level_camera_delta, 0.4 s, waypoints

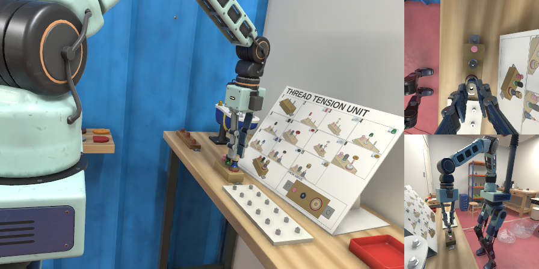R 134 286 907, 1 100 1, 77 -1 64, 19. Base. Camera 372, 3 27 96, 99 -12 0

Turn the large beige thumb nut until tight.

R496501502500602501497 B500500500
